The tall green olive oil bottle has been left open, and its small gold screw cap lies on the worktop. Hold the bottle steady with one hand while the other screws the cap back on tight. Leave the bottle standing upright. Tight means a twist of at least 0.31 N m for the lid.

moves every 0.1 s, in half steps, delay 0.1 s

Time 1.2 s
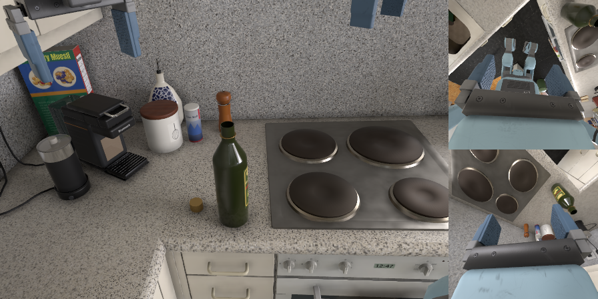C534 R566536397500600500424500435094e657504357 L460529340500600500576500565094e441499243

hold
R498504499500502500500 L500500500500482500500
R496508498497504501500 L500500500500456500500
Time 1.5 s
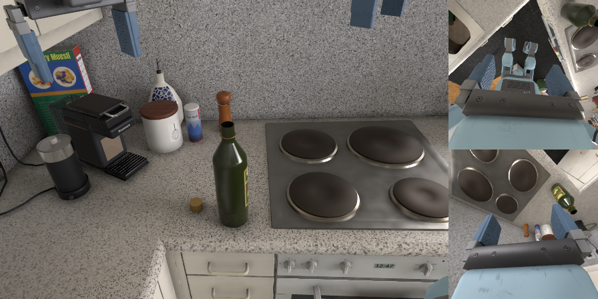C534 R566536397500600500424500435094e657504357 L459529340500600500572500570094e441499243

R493516497494510504500 L500500500500432500500e520480493
R487526495491516505500 L500500500500410500500
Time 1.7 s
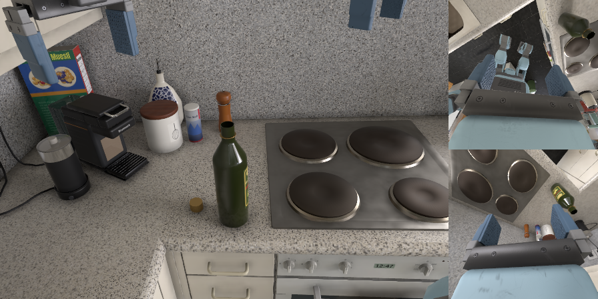C534 R565538396499600498422498438094e657505358 L459529340500600500552500586094e443496242

R483536493488522508500 L502498501500398500500e532472492
R477542493485528511500 L500500500500396500500
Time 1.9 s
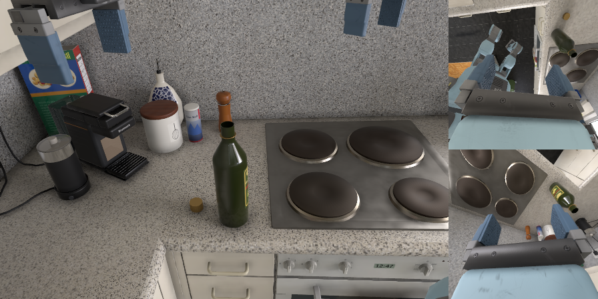C534 R564542395496600494417493445094e657506359 L460529340500600500515500599094e446493241

R477544493485530511500 L500500500500396500500e538472492
R475546492486530512500 L500500500500394500500
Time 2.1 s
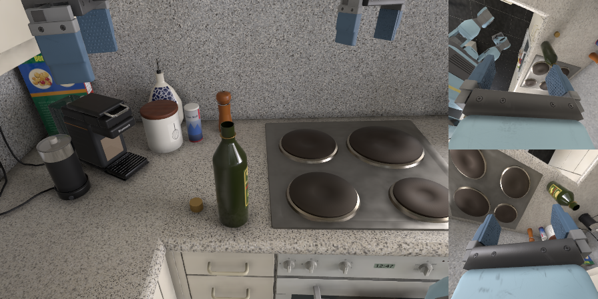C534 R561547395490599488411486456094e657507360 L459529340500600500475500597094e450490240

R475546492486530514500 L500498500500394500500e519486497
R475544492486530514500 L500500500500396500500e498500499
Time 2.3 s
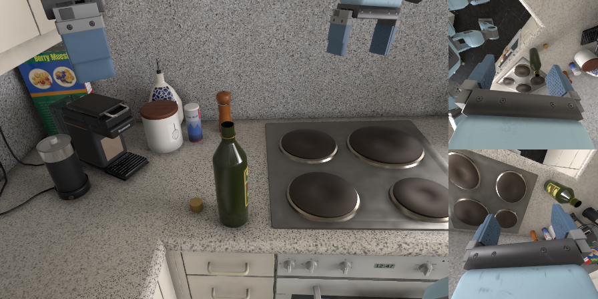C534 R558552394484597485408480467094e658509362 L460528340500600500438500578094e453489240

R475544492486530514500 L497502501500396500500e493504501
R474544494483530515500 L498500499500396500500e500498500
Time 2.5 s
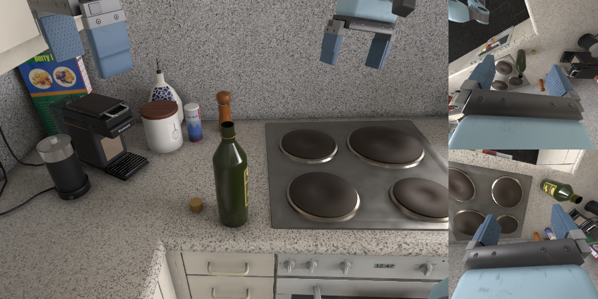C534 R555557393477596482406473480094e658511363 L459529340500600500412500548094e452489240

R474542494485530515500 L500498500500396500500e501498498
R477542493487530516500 L502500501500396500500e500502500
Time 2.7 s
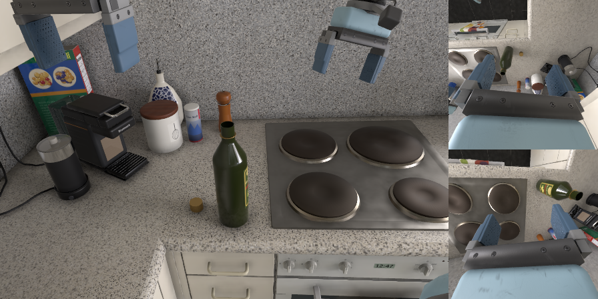C534 R552562392469593479406467493094e659513364 L459529340500600500400500510094e452489240

R476542494487530516500 L500500500500396500500e504498500
R476540496485530515500 L500500500500394500500e503498499
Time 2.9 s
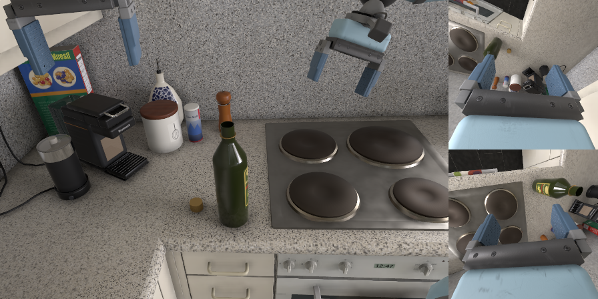C534 R550567391461589478408461506094e661516365 L459529340500600500405500470094e453489240

R476538496485530515500 L500500500500404500500e502498501
R476540494487530516500 L500502500500418500500e497502501
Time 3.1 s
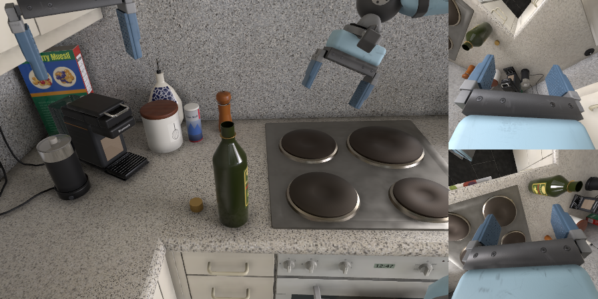C534 R547571391453586478412457519094e661518366 L459529340500600500423500436094e453488240

R476538496489530517500 L501504503500436500500
R476538496488528519500 L502510510500452500500e502502510
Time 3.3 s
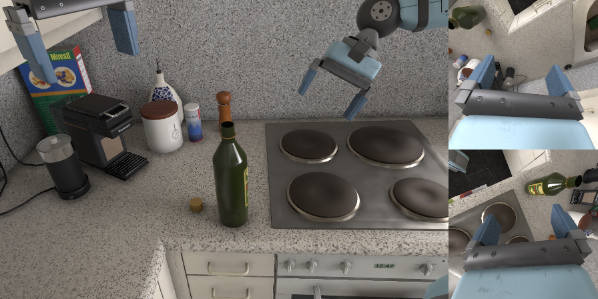C534 R544575390445581480418453531094e662520367 L460529340500600500442500419094e453488240

R476538496486528518500 L504522521500460500500e492516520
R477538499486528518500 L505538535501464498468e495522533
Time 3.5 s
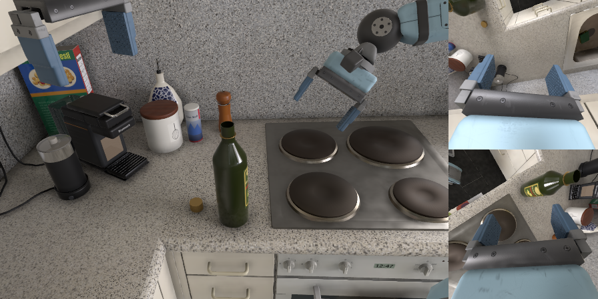C534 R541579390438576482425449543094e663523368 L460531342500600500456501410094e452490242

R477538499488528519500e508530512 L506552548503466499500
R477536499487528521500 L510564558504464500500
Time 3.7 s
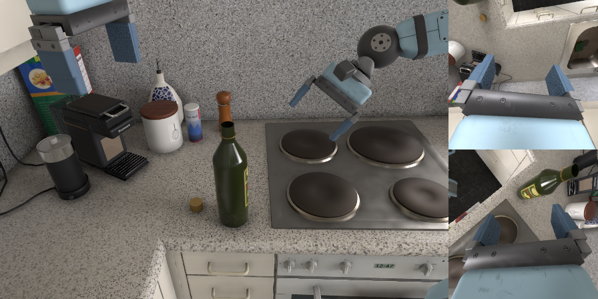C534 R538584390431571486434447553094e664526370 L460537347501600501468502405088e453492247

R478536500487528521500 L512572564505464498500e494540556
R478536500485528520500e500526515 L510576565503464497500e491548559
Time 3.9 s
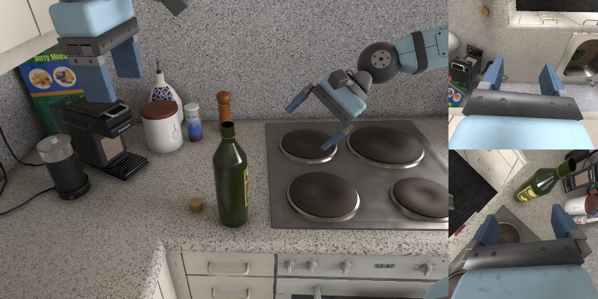C534 R536588390424564490445445563094e663528371 L462545354501600503482503402062e453496253

R475534498485526520500e499532517 L504580562504464495500e507542557
R477534499486526522500 L507578561506464496500e501548555
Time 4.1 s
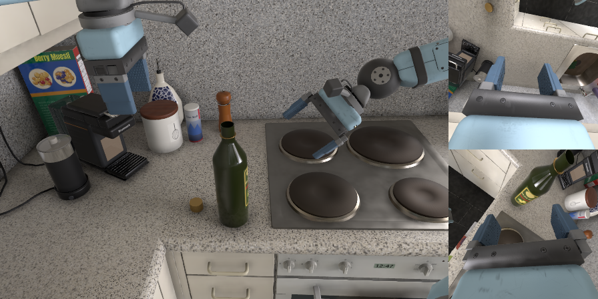C534 R533592389418558495456445571094e663531373 L462554362502600505497505400062e454501260

R480532500486524522500 L509576560505464498500e495554552
R478532500486524522500 L508580558504464495500
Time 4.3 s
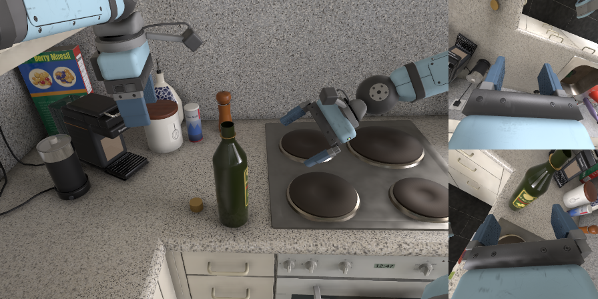C534 R531595389413550500468446578094e662533375 L464562368502600507511506401062e453507266

R478534502486524524500 L505584556504464495500e501558550
R478534502484522524500 L505584556504464495500e499564549
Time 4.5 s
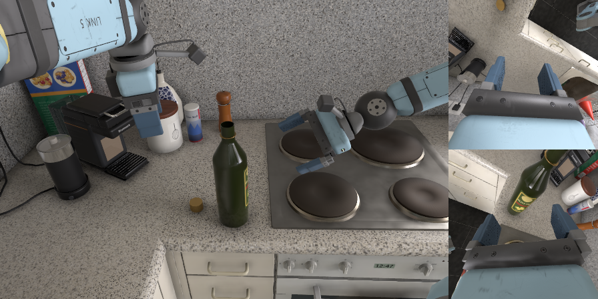C534 R528599389409542506481448583094e660537378 L464572375503600508525507403062e454514272

R478532502483520525500 L505584554504464495500e504564547
R480530502483518525500e487556525 L504584552504464495500e502568542
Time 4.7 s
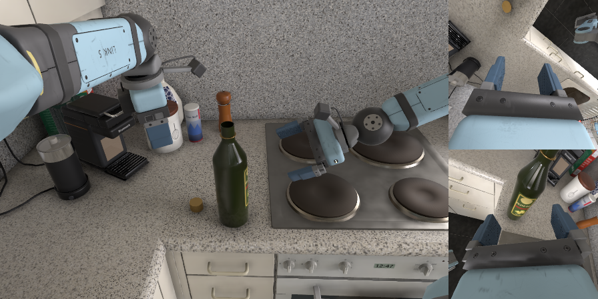C534 R525603390406534510493453588094e659544381 L465581381504599510538508408062e454521277

R482528501481518525500e477540523 L503586549505464493500e500574541
R478526500478516526500e468530524 L502588546505464493500e499578539
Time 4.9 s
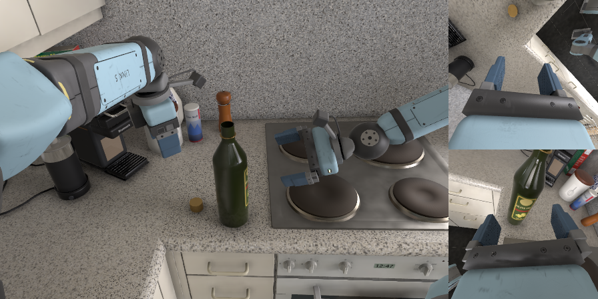C534 R524606390404526515503459591094e657548383 L465591387505599512551508415062e454530282

R478528500478512526500e460520524 L504590543505464493500e507574535
R480526502477510525500e453510524 L505590541505464493500e514570534
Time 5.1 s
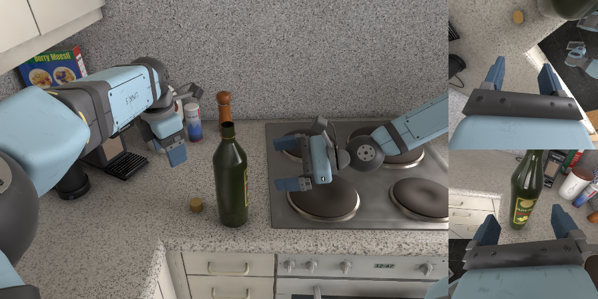C534 R521609390403517518512468594094e652551386 L465601392506599515563508423062e455538287

R481522503475510524500e452508521 L508590538503464493500e512576529
R482520501475510524500e455512520 L510592534503464493500e514578528
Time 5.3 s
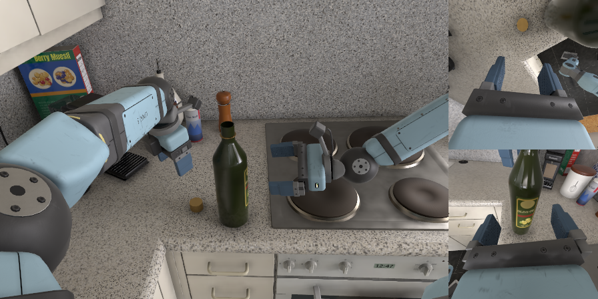C534 R519612390403510520518479596094e647552388 L466611396506598517574507433062e456547290

R484518502476508520500e456508516 L511594531505464493500
R488514504479504515500e456496512 L513592527504466491500
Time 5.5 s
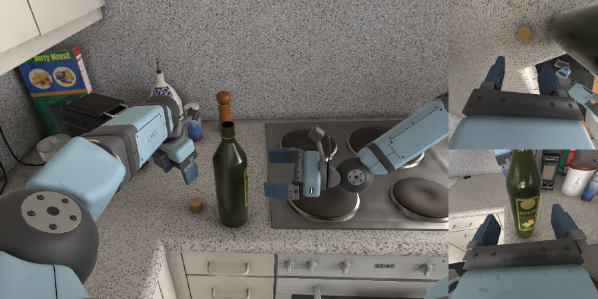C534 R517614390403504523522490597094e642553390 L468622399507598519583505444062e459555293

R492508503485504511500e464490509 L514582523504468491500
R495504502491502507500e476492505 L515568517503472493500e514560512
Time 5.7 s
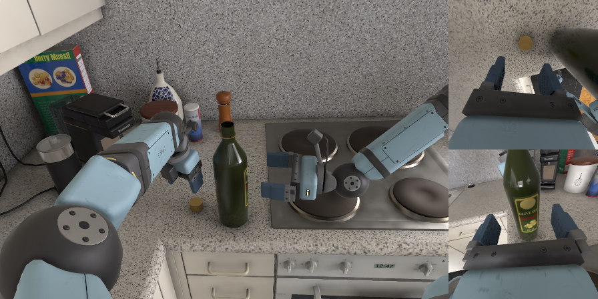C534 R516615391403501524524497597094e638551391 L469632402508597521589502455062e462562295

R497502501494500504500 L511550511502478494500e507548505
R498502499 L507532505502484496500
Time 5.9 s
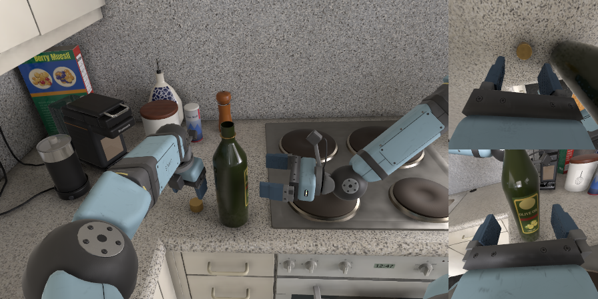C534 R516615391403500524524500597094e637551392 L470638404508597522593501463062e462568296

L504516502501490498500
L502504501
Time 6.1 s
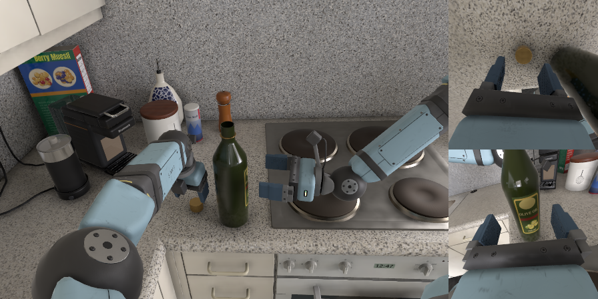C534 R515615391403500524524500597094e636551392 L471640404508597523595500467062e463569296

hold
hold
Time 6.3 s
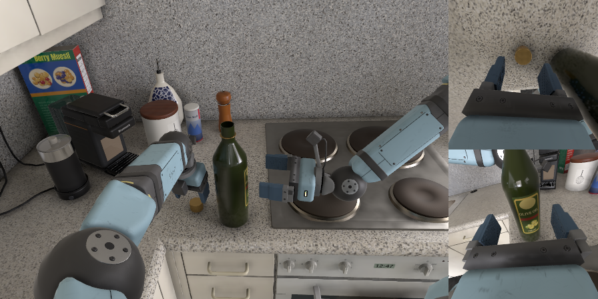C534 R515615391403500524524500597094e636551392 L471640404508597523595500467062e463570296

L500502500
R495500502 L499506502
R485500505e472488504 L501512503
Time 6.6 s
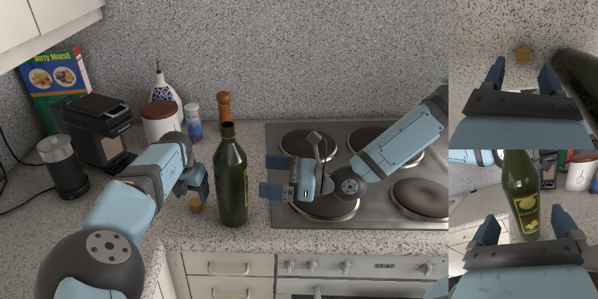C534 R515615391403500524524500597094e636551392 L471640404508597523595500467062e463570297

R469500507e454480507 L502526505
R455500509e436480508 L501538507
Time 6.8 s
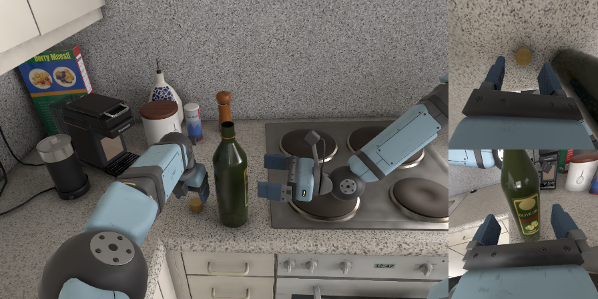C534 R513615391403500524524500597094e631549392 L471642404508597523594500467062e465572297

R442500515e423476507 L502540510
R435500516e412474504 L505538509
